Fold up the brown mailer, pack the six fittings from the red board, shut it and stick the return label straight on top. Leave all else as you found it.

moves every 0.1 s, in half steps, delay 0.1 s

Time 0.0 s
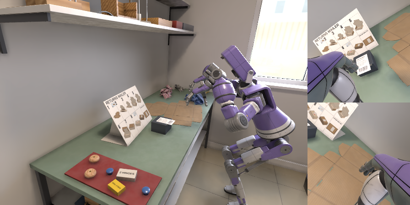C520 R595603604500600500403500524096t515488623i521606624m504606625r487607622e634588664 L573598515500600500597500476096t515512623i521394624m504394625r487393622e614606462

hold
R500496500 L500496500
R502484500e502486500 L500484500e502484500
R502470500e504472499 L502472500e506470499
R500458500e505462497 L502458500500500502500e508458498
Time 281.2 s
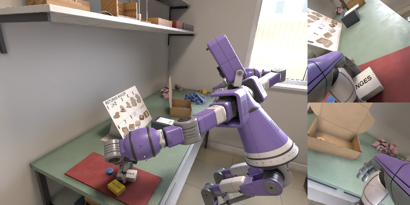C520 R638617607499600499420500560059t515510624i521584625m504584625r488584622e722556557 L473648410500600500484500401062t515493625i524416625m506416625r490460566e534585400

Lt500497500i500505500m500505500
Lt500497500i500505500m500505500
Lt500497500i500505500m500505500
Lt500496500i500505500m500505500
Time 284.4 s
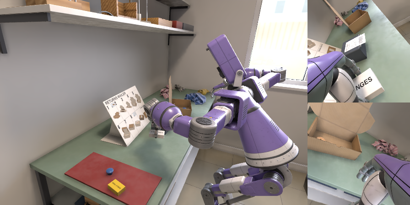C520 R638617607499600499420500560059t515510624i521584625m504584625r488584622e722556557 L511628476499600499484499401047t515487624i524425626m506425625r489457555e544581391

L556492599
L558492597
L558494597
L558492599
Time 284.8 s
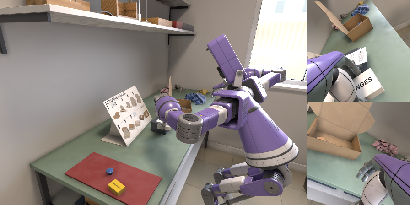C520 R638617607499600499420500560059t515510624i521584625m504584625r488584622e722556557 L523626497500600499484499401047t515487624i524425626m506425625r489457555e533582402

L558492599e440502581
L556492597e444494589
L558492599
L558492597
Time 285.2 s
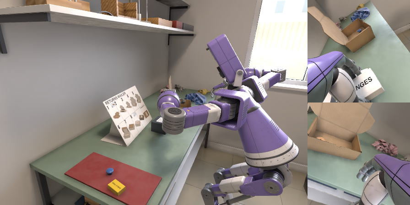C520 R638617607499600499420500560059t515510624i521584625m504584625r488584622e722555557 L535625518500600499484499401047t515487624i524425626m506425625r489457555e520582422

L558492599
L556492597e472494617
L558492599e482490622
L556492597e494488621
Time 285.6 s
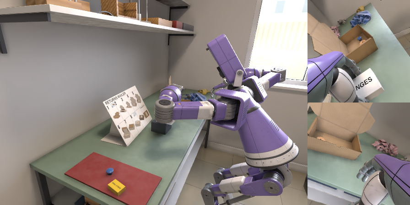C520 R638617607499600499420500560059t515510624i521584625m504584625r488584622e722556557 L548623539500600499484499401047t515487624i524425626m506425625r489457555e514581447

L550492601e501492617
L541494605e511496615
L527498607e519500607
L514494610e528494602
